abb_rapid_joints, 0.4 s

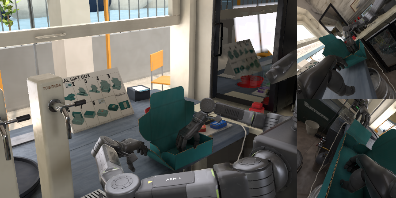R joints 65 35 -55 76 90 -76 -45, 540 -155 17, 0 0 -100, 24 97 0, 34, tips 15 22 124, 21 72 125, 4 70 125, -13 72 122, -28 73 109. L joints 76 46 -77 77 137 -52 -70, 550 139 78, 14 -44 -89, -19 87 -46, 67, tips 15 -6 124, 21 -88 126, 4 -88 125, -13 -88 122, -28 -90 109. Torso joints 380. Base. Camera -378 930 729, 70 -64 -31, -68 -73 -2
T_ROB_R: MoveAbsJ [64.8,35.2,-54.8,75.7,90.3,-76.2,-45.0], vmax, fine, tool0;
T_ROB_R: g_MoveTo 34.4;
T_ROB_R: Set_thumb [15.1,21.7,124.2];
T_ROB_R: Set_index [21.5,71.7,125.0];
T_ROB_R: Set_middle [4.5,70.4,125.0];
T_ROB_R: Set_ring [-12.7,71.6,121.7];
T_ROB_R: Set_little [-27.7,73.2,109.0];
T_ROB_L: MoveAbsJ [76.1,46.5,-77.4,76.6,136.8,-51.7,-70.3], vmax, fine, tool0;
T_ROB_L: g_MoveTo 67.0;
T_ROB_L: Set_thumb [14.9,-5.9,124.5];
T_ROB_L: Set_index [20.9,-88.0,125.6];
T_ROB_L: Set_middle [4.0,-87.7,125.3];
T_ROB_L: Set_ring [-12.8,-87.9,121.8];
T_ROB_L: Set_little [-27.7,-90.0,109.0];
Set_torso [379.9];
Set_base [0.0,0.0,0.0];

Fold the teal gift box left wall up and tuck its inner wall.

T_ROB_R: MoveAbsJ [64.2,35.1,-55.3,75.3,89.8,-76.0,-45.4], vmax, fine, tool0;
T_ROB_R: g_MoveTo 32.8;
T_ROB_R: Set_thumb [15.0,22.8,124.1];
T_ROB_R: Set_index [20.5,69.8,126.0];
T_ROB_R: Set_middle [3.4,71.4,126.0];
T_ROB_R: Set_little [-27.7,73.4,109.0];
T_ROB_L: MoveAbsJ [74.4,37.8,-71.8,66.6,142.2,-61.4,-78.7], vmax, fine, tool0;
T_ROB_L: g_MoveTo 67.1;
T_ROB_L: Set_thumb [14.8,-5.6,124.4];
T_ROB_L: Set_index [20.9,-87.8,125.6];
T_ROB_L: Set_middle [4.0,-87.8,125.3];
T_ROB_L: Set_ring [-13.3,-88.2,121.8];
T_ROB_L: Set_little [-27.5,-90.5,108.6];
Set_base [0.1,-0.1,0.0];
